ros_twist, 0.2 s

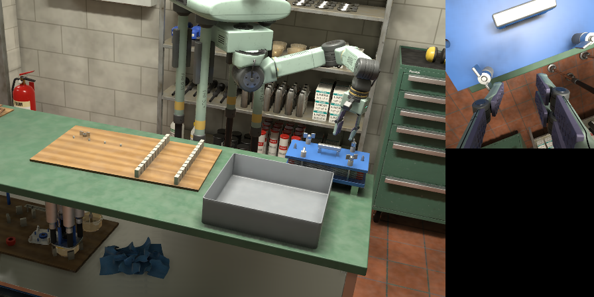R 638 183 161, -12 -7 -99, -88 -46 14, 44. Base. Camera 1988 -1041 870, -80 43 -42, 45 89 7

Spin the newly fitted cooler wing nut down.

twist: {linear: {x: 0.094, y: 0.068, z: -0.003}, angular: {x: 0.00, y: 0.00, z: 0.00}}
gripper: {position: 0.045}
cmd_vel: {linear: {x: 0.000, y: 0.000}, angular: {z: 0.00}}
